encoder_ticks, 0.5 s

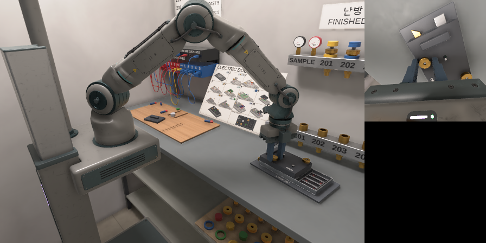R joints 57 49 16 89 -17 44 -99, 454 -419 65, 0 0 -100, 90 -43 0, 29. Torso joints 544. Base. Camera -220 -750 511, 57 72 -40, 77 -64 -5
2702,2610,2230,3058,1852,2552,924,29,544,0,0,2048

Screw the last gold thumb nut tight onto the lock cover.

2704,2611,2234,3060,1847,2551,906,14,544,0,0,2048
